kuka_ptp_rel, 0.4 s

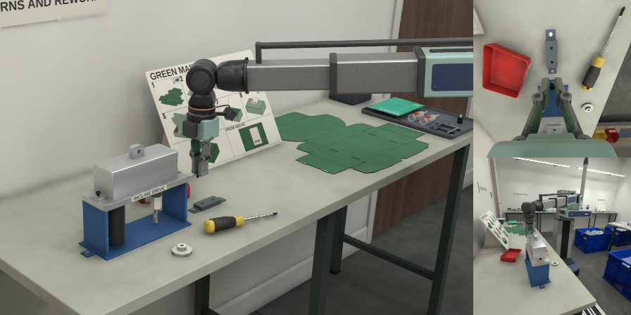R joints 53 84 167 167 0 -85 -53, 526 -630 889, 0 0 -100, 0 100 0, 9. Torso joints 704. Camera 1678 520 1581, -69 -62 -38, -68 73 5

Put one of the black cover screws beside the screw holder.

PTP_REL {A1 0.56, A2 -2.65, A3 -0.1, A4 -0.1, A5 0.00, A6 2.66, A7 -0.56}
GRIP(0.0)
